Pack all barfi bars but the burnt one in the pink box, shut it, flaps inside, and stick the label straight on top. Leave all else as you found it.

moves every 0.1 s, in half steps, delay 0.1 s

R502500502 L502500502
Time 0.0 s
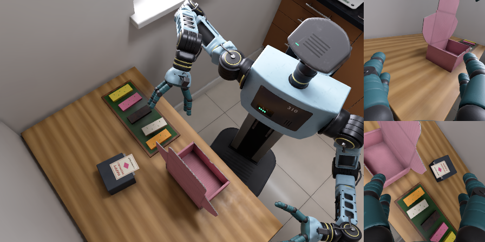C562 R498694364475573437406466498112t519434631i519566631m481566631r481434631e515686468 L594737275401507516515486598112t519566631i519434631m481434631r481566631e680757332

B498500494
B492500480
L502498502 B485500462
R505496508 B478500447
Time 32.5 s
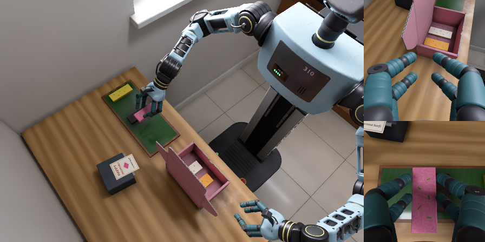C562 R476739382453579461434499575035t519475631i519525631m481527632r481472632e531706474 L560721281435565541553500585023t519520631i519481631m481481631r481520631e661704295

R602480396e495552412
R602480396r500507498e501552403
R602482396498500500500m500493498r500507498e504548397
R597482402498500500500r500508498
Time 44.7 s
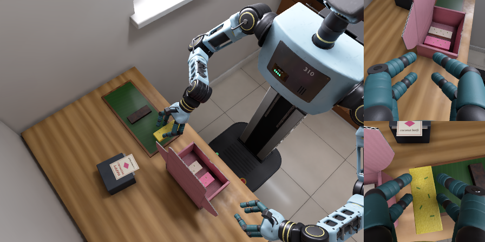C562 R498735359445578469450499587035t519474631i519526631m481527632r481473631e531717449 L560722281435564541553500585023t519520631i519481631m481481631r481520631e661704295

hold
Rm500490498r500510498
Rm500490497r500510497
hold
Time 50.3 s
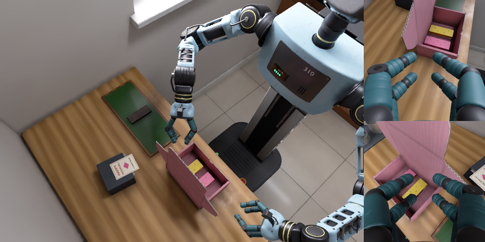C562 R507714345502565424400507504024t519478630i519519630m481518630r481481630e520704457 L560721281435564541553500585023t519520631i519481631m481481631r481520631e661704295

R471464515488450501500t500500501i500501501m500500501r500499501 L482496496498510498500
R469462511488450501500t500505499i500493498m500492498r500508498 L461492488493522495500
R464458501488450501500t500500501i500500501m500501501r500500501 L442486484491532491500
R459454492488450501500i500504501m500504501r500497501 L434484480489536489500
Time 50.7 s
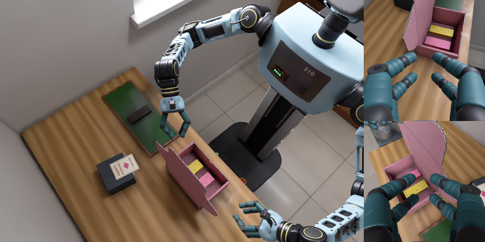C562 R503708347522561424403506477017t519481630i519515629m481514629r481485629e517701454 L557721280438566544558500582023t519520631i519481631m481481631r481520631e653703293

R458454478488448501500t500499501m500506502r500495502 L430482481489538489500
R458456466486448501500i500504501 L432482481489538489500
R462458456486450501500 L450484487491528493500
R463462451486452503500m500501500 L471490493493518495500
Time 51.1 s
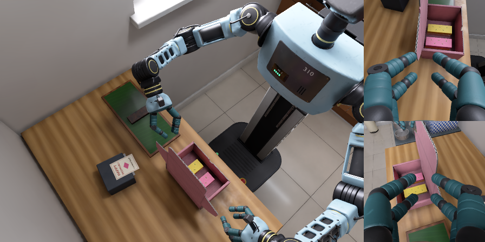C562 R496702343542556429413504452022t519481631i519519631m481519631r481481631e513697440 L546719277452571551573500568023t519520631i519480631m481480631r481520631e633696290

R476470462490464503500 L490494499
R490480477494478503500
hold
hold
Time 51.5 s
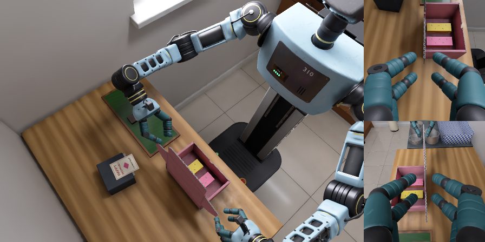C562 R493698338555553435423500436023t519481631i519519631m481519631r481481631e511692429 L544718276456573553577500564023t519520631i519480631m481480631r481520631e630694290

hold
R500500502
R502502500 L500500504
R513510487 L493514513
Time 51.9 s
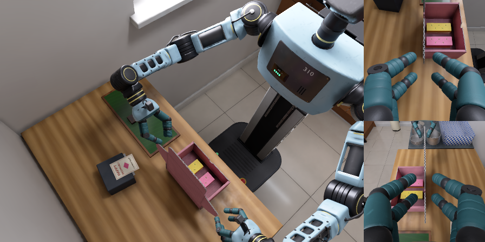C562 R492697337555553435424500435023t519481631i519519631m481519631r481481631e511692428 L544718276456573552577500564023t519520631i519480631m481480631r481520631e630694290

R523522472 L482530526
R533530463 L477542532
R534532460500502500500 L473544535500498500500
R535532462 L475544533
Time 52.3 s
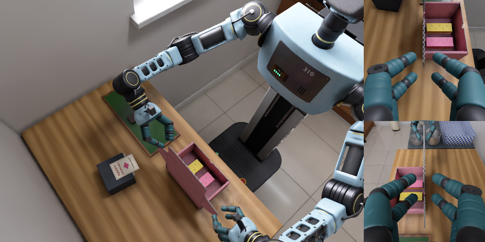C562 R495701333555553435424500435023t519481631i519519631m481519631r481481631e512693426 L541723280456573552577500564023t519520631i519480631m481480631r481520631e629696292

R535530464 L477542532
R528522475 L484530526500500500500
R517512486500500500500
R508504495
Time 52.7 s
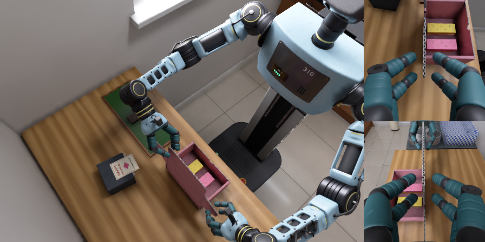C562 R500705328554553435423500436023t519481631i519519631m481519631r481481631e514696424 L537729284456573552576500565023t519520631i519480631m481480631r481520631e628698294

Rt500505500i500496500m500495500r500505500 L500502504t500495500i500505500m500505500r500494500
Li500506500m500506500
Rt500505500i500495500m500495500r500505500 Lt500495500i500506500m500506500r500494500
Rt500505500i500496500m500495500r500505500 Lt500495500i500506500m500506500r500494500
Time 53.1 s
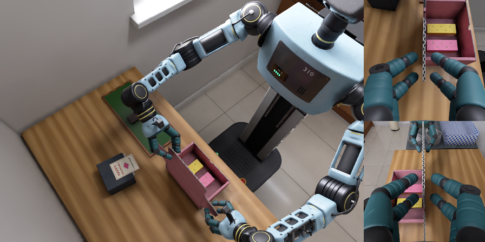C562 R500706327555553435423500436015t519485631i519516631m481516631r481485631e514696424 L537729284456573552576500565014t519515631i519485631m481485631r481515631e627699294

Rt500505500i500496500m500495500r500505500 Lt500495500i500506500m500506500r500494500
Rt500505500i500496500m500495500r500505500 Lt500495500i500506500m500506500r500494500
Rt500505500i500496500m500495500r500505500 Lt500495500i500506500m500506500r500494500
Rt500505500i500496500m500495500r500505500 Lt500495500i500505500m500506500r500495500
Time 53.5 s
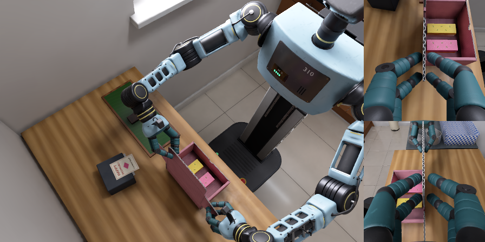C562 R500706327555553435423500436005t519491631i519512631m481510631r481490631e514696424 L537729284456573552576500565002t519509631i519491632m481491632r481509632e627699294

Rt500501500i500495500m500495500r500505500 Lt500496498i500507497m500507497r500493497
Ri500495500m500500499r500500499 Lt500487492i500523486m500522486r500477486
Rt500510495i500487494m500485493r500514493 Lt500478485i500535473m500535473r500465473
Rt500521488i500474483m500471482r500529481 Lt500475483i500538469m500538469r500461468
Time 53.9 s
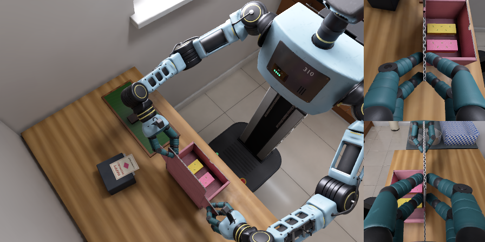C562 R500706328555553435423500436000t519492632i519508632m481508631r481492632e514696424 L537729284456573552576500565000t519507630i519493631m481494631r481507631e627699294

R502498502498500502500t500529480i500464470m500461469r500540468
R507500507491500511500t500527482i500464471r500538469
R511500511480500524500
R515502515471500533500m500463470
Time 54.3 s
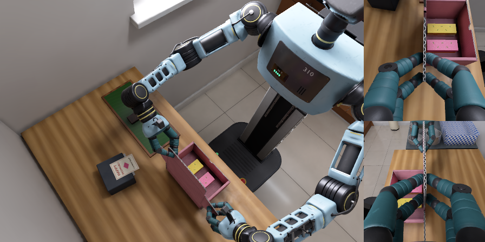C562 R501706327553553434423497436000t519495630i519507630m481506631r481494631e514697426 L537729284456573552576500565000t519506630i519494631m481494631r481506631e627699294

R518504516468500539500e512534559
R518506516464500542500e514534561
R516508517464500542500
R516510517464500542500
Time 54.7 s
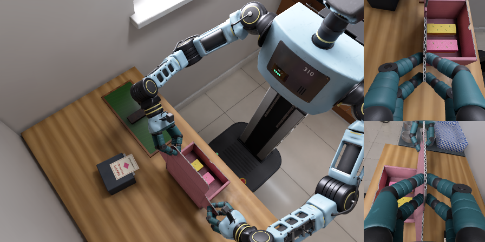C562 R503706329542551425426472439000t519495630i519507630m481506631r481494631e516702435 L537729285456573552576500564000t519506630i519494631m481494631r481506631e627699294

R515512515464498544500
R515514515464498544500
R513514513464498544500
R513516513464500544500t500524484i500463470
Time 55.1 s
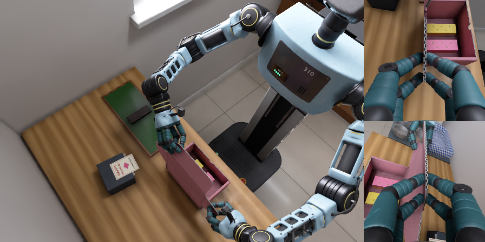C562 R505707331532544416436445446000t519496630i519508631m481506631r481494631e520708443 L537729285456573552576500564000t519506630i519494631m481494631r481506631e627699294

R511518513464500544500
R511518513464500544500
R511520511464500544500
R509520511464500544500
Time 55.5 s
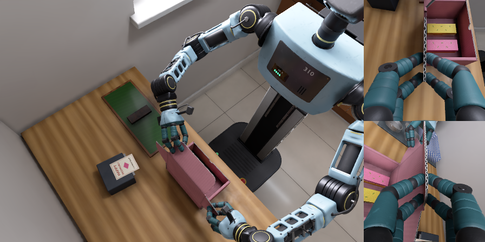C562 R507709332523534409450424459000t519496630i519508631m481506631r481494631e526713450 L537729284456573552576500564000t519506630i519494631m481494631r481506631e627699294

R509522509466500543500
R507522509466500543500
R507524507466500543500
R505524506464500544500
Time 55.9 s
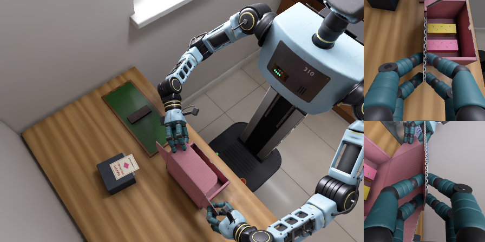C562 R508712333517521404469408475000t519496630i519508631m481506631r481494631e533718453 L537729284456573552576500564000t519506630i519494631m481494631r481506631e627699294

R503524506464500544500
R502524504464502544500
R500524504464502544500
R500524502466502543500 Lt500476485
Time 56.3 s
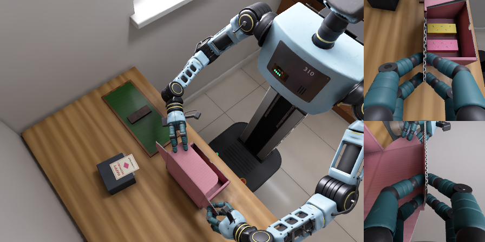C562 R508714334514506401491401493000t519496630i519508631m481506631r481494631e542723452 L537729284456573552576500565000t519506630i519494631m481494631r481506631e627699294

R498526502466500543500
R498524500466500543500
R496524500464502542500
R496524498464502542500
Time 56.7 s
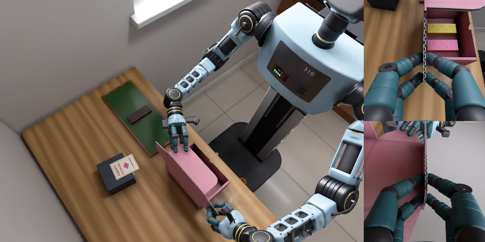C562 R508717334515491402513401511000t519496630i519508630m481506631r481494631e550727445 L537729284456573552576500565000t519506630i519494631m481494631r481506631e627699294

R494524499464502542500
R494522497464500544500t499524485i500463469r500538469
R492522497466502542500
R494516499475502531500
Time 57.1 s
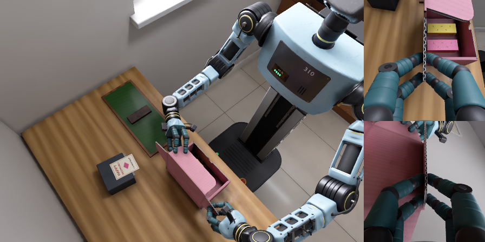C562 R507721333519474405536412531000t518495630i519508630m481506631r481494631e553729436 L537729284456573552576500565000t519506630i519494631m481494631r481506631e627699294

R496510500484502520500
hold
hold
hold
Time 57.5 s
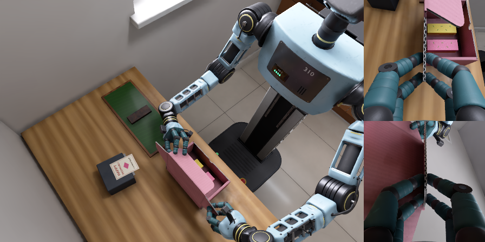C562 R507721333521469407543418537000t518495630i519508630m481506631r481494631e553728433 L537729284456573552576500565000t519506630i519494631m481494631r481506631e627699294

hold
R502494504511500489500
R505488508522500476500
R507482509529500467500
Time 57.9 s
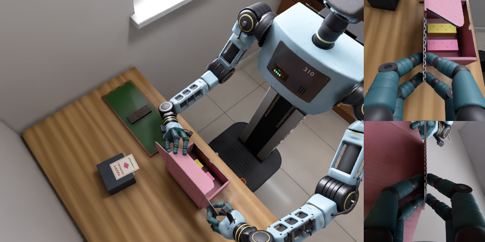C562 R507721333520472406540415534000t518495630i519507630m481506631r481494631e554729435 L537730284456573552576500565000t519506630i519494631m481494631r481506631e627699294

R507480509532500461500e489498555
R507478509532500461500e479492556
R505478508532502459500t500518490i500470479m500470480r500531479e471488555
R505478508532502461500t500507497i500489494m500489494r500512494
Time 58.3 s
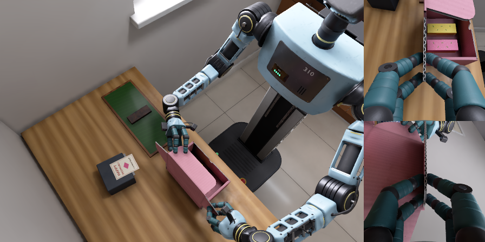C562 R508718334516485402522404518000t518495630i519508630m481506631r481494631e552728444 L537729284456573552576500565000t519506630i519494631m481494631r481506631e627699294

R505478506532502461500t500499500i500501500m500501500r500499500
R502478504532500461500t500497500i500503500m500503500r500497500
R500478504532500459500t500495500i500504500m500504500r500495500
R500478502532500459500t500486500i500511499m500512499r500488499 Lt500477486m500538469r500462468
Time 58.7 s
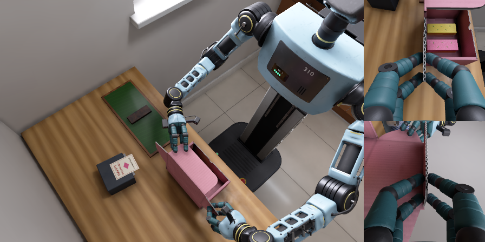C562 R508716334514500401501400500004t518492630i519512631m481510631r481490631e545725451 L537729284456573552576500565000t519506630i519494631m481494631r481506631e627699294

R500478502532500459500t500489501i500512500m500510500
R500478502532500461500i500511500r500493500
R497476506532500461500i500503500
R491470529534500460500t500499500i500497500m500501500
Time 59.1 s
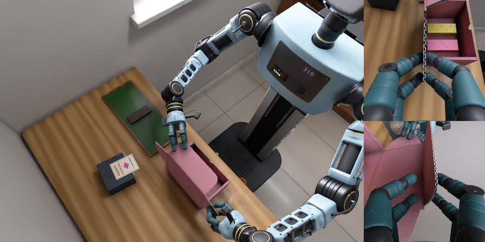C562 R508713334515514402480404483026t518481631i519524631m481519631r481481631e536719454 L537729284456573552576500565000t519506630i519494631m481494631r481506631e627699294

R483462554534500460500
R476458567534500460500e448442543
R472460567534500460500
R469472551535500462500
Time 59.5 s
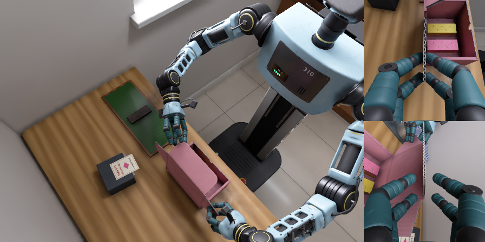C562 R505708342519528406460414467023t518481631i519520631m481520631r481480631e528711460 L537729284456573552576500565000t519506630i519494631m481494631r481506631e627699294

R467486535537502464500
R466500521539504466500
R467508513541506468500
R467516509543508470500
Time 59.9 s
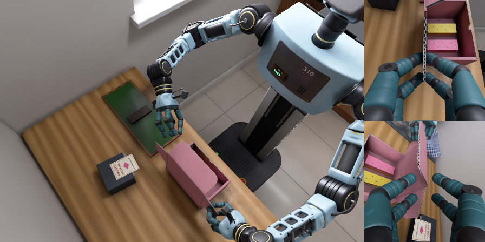C562 R499707347524542412445432452023t518481631i519520631m481520631r481480631e522705460 L537729284456573552576500565000t519506630i519494631m481494631r481506631e627699294

R464520505543508472500
R462522504543506472500
R462522504541506472500
R462522504543506472500
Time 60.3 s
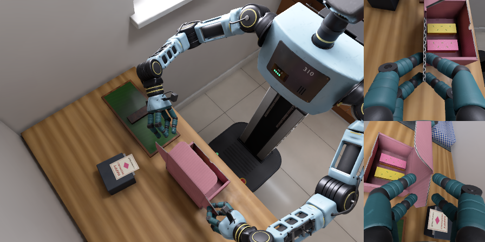C562 R494711347529556423434453441023t518481631i519520631m481520631r481480631e516700453 L537729284456573552576500565000t519506630i519494631m481494631r481506631e627699294

R464522503543508472500
R464524501543508472500
R464524501543508472500
R462524502543506472500
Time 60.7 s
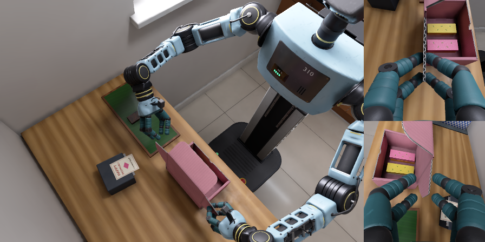C562 R488715348537567436427478436023t518481631i519520631m481520631r481480631e512696444 L537729284456573552576500565000t519506630i519494631m481494631r481506631e627699294

R466522501540506474500
R476516502530504481500
hold
hold
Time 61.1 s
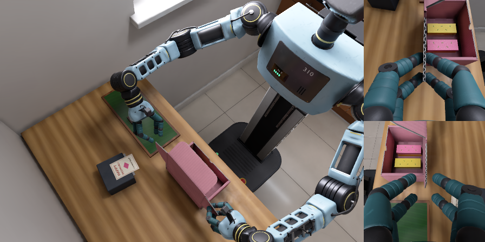C562 R483718348544573447424499435023t518481631i519520631m481520631r481480631e510691434 L537730284456573552576500565000t519506630i519494631m481494631r481506631e627699294

hold
hold
R502498502500502500500
hold
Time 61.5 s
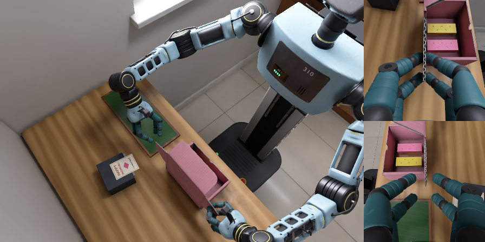C562 R483719348544573448424500435023t518481631i519520631m481520631r481480631e510691434 L537729284456573552576500565000t519506630i519494631m481494631r481506631e627699294

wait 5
R504498502
hold
hold
hold
R517520486500498500500 Lt500481490i500533475m500534473r500465473
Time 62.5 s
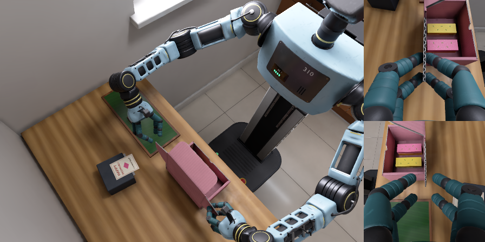C562 R483718348544573448423500436023t518481631i519520631m481520631r481480631e510691434 L537729284456573552576500565000t519506630i519494631m481494631r481506631e627699294

R530542473 Lt500484492i500530479m500531477r500468477
R540560460 Lt500486493i500528481m500529480r500471479
R540560458 Lt500487494i500526483m500527482r500472481
R531544471 Li500524484m500526483r500473482
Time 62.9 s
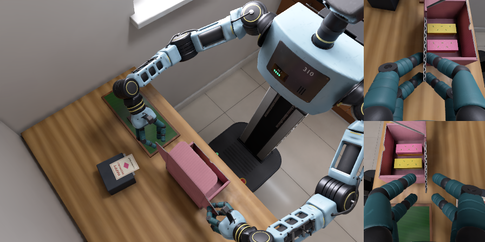C562 R488726343544573448424501435023t518481631i519520631m481520631r481480631e512694431 L537729284456573552576500565000t519507630i519494631m481494631r481506631e627699294

R519524484500500500500 Lt500488494i500523485m500525484r500474483
Lt500488495i500523486m500524485r500475484
Rt500505500i500496500m500495500r500505500 Lt500489495i500522487
Lr500476485
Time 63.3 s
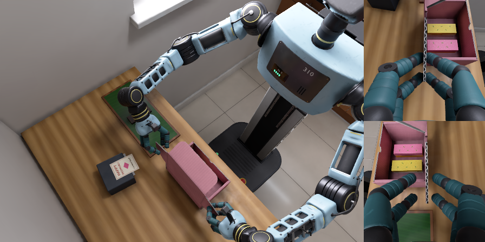C562 R490729341545573449424501435021t518482631i519519631m481519631r481481631e512696430 L537729284456573552576500565000t519507630i519494631m481494631r481507631e627699294

Rt500505500i500496500m500495500r500505500 Li500521488m500523486
Rt500505500i500496500m500495500r500505500
Rt500505500i500496500m500495500r500505500
Rt500505500i500496500m500495500r500505500
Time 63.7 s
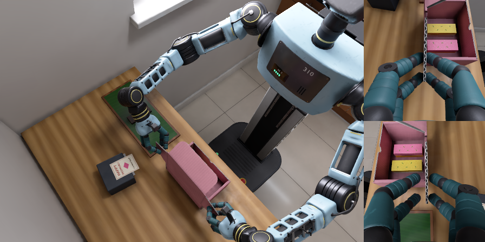C562 R490729341545573448424501435009t518489631i519514631m481513631r481488631e512696430 L537729284456573552576500565000t519507630i519494631m481494631r481507631e627699294

Rt500505500i500496500m500495500r500505500
Rt500505500i500496500m500495500r500505500
R504498502500502500500t500504500i500496500m500499500r500505500 L504498504500498500500
R509498507500516500500t500501500i500496500m500501500r500504500 L509498509500484498500
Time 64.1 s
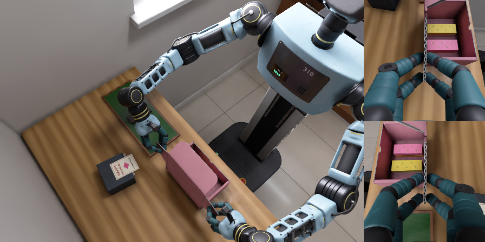C562 R490729341545573448424501435001t518493632i519510631m481509632r481492631e512696430 L537729284456573552576500565000t518507630i519494631m481494631r481507631e628699294

R515500511500530500500t500504498i500495498m500493497r500505498 L514496517500468498500
R521500514500544500500t500509495i500487493m500483492r500512493 L516496523500456498500
R526498516500548500500t500514492i500479488m500476487r500519488e511520575 L518496524500450500500
R525498514500552500500t500514492m500476486r500519488 L516498525500450500500
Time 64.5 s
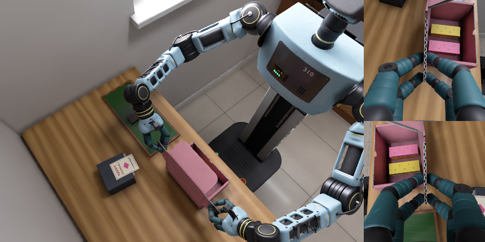C562 R492729342534574442413501450000t518495631i519508630m481509631r481495630e514699439 L539729286448574543563499578000t518507630i519494631m481493631r481506631e636703294

R525498514500552500500m500477487r500519489 L514498525500448502500
R527498509498552500500m500477488r500518490 L515498527500448502500i500520488m500523486r500477486
R529498509498552500500 L513498527500448502500e555516509
R531498507498552498500 L511498529500448500500
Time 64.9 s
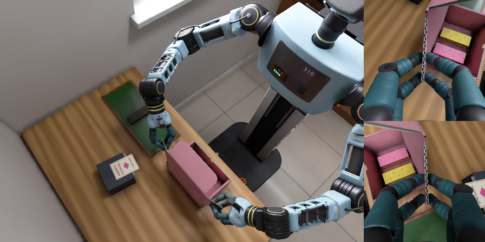C562 R495729344516574435403500476000t518495630i519508630m481509631r481495630e516701450 L541729289438574527539500592000t518507630i519494631m481493631r481506631e646707296

R531498505498552498500 L509498529500448500500
R530498501498552498500 L507498527500448500500
R530498499498552500500 L505498530500448502500
R530498497498552500500 L503498530500448502500
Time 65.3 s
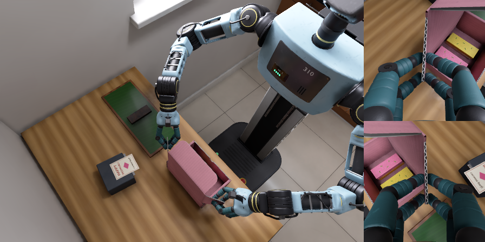C562 R498729345498574433400500504000t518495630i519508630m481508631r481495630e518702455 L542729293433574508513500599000t518507630i519494631m481493631r481506631e652709298

R530498495498552500500 L501498530500448502500
R527498493498552500500 L499498528500448500500
R527498491498552500500 L499498528500448500500
R527498491498552500500 L495498527500448500500
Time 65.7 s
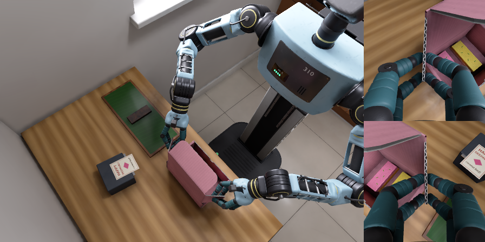C562 R502729344479574436405500530000t518495630i519508630m481508631r481495630e521706453 L542729296433574490485500599000t518507630i519494631m481493631r481506631e651713302

R527498489498552500500e522534456 L495498527500446502500
R525498488498554500500e521532448 L493498527500446502500
R525500488498554502500 L493498527498446502500
R525502488494552505500 L493500527496448504500
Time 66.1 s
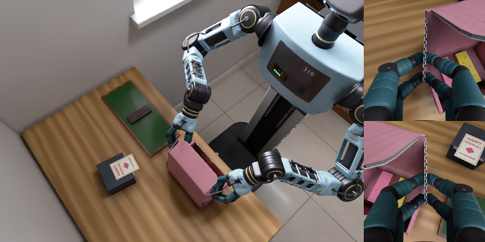C562 R505729342463574444417500555000t518495630i519508630m481508631r481495630e524711446 L541729300438573472459499591000t518507630i519494631m481493631r481506631e645718308

R527504491491550509500 L497504528493450509500
R532510497483544516500 L503510530486456517500
R532516503476538524500 L509516531480462526500e510526543
R533524511471528531500 L515522533475472535500e536522537
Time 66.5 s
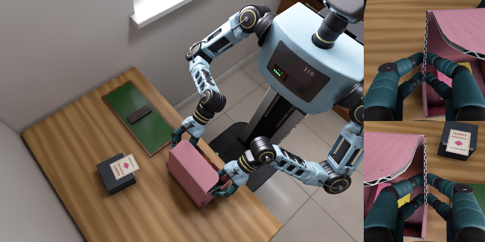C562 R509730341445567450432500574000t518495630i519508630m481508631r481495630e530717441 L540730303442567454438500578000t518507630i519494631m481493631r481506631e642723316

R534528515467520535500e554534537 L519528530472480539500
R530534517465512538500e563534550 L523532528470488541500
R528536519464506540500e572534557 L522536524468494541500e570514537
R524540518464502540500e576530557 L522538522468498541500i500520489r500478487e569516550
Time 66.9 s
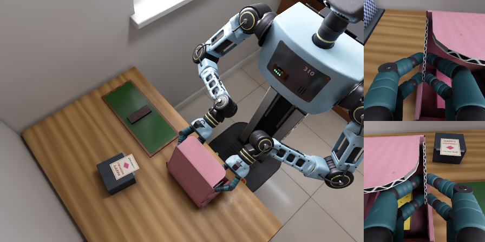C562 R512734344430547446439502579000t518494630i519508630m481508631r481495630e538722448 L543735307435546439431498572000t518507630i519494631m481493631r481506630e651725320

R524540518468500539500e573526551 L522538520467500537500e564516558
R519532514477498530500e556518535 L516530517475502529500e545512546
R513520509 Le527506530
hold
